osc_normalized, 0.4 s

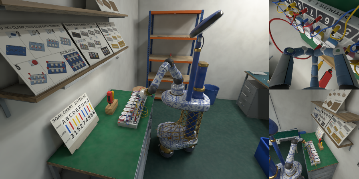R 447 320 138, 59 -53 -61, 39 85 -36, 1, tips 0 -9 133, 6 4 129, -7 7 133. Base. Camera 176 1577 837, 22 -87 -43, -97 -24 0

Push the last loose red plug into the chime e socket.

[-0.023, 0.057, -0.222, -0.016, -0.001, 0.002, 1.00, 0.000, -0.002, 0.009, 0.000, 0.000, 0.000, 0.000, -0.006, 0.000, 0.000, 0.000, 0.000]
